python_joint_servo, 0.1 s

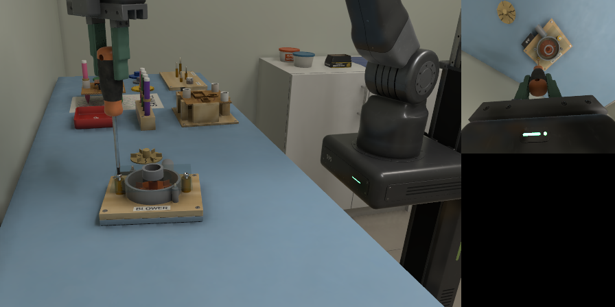R joints -20 46 44 0 89 -21, 683 159 1045, 0 0 -100, -66 75 0, 31. Torso joints 409. Base. Camera 682 799 1172, -26 -89 -38, -96 27 3
arm.servo_j([-0.352, 0.811, 0.767, -0.003, 1.558, -0.373])
arm.gripper.move(0.031)
torso.move(0.409)
base.move(0.000, 0.000, 0.000)

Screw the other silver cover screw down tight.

arm.servo_j([-0.354, 0.810, 0.777, -0.006, 1.544, 0.126])
arm.gripper.move(0.021)
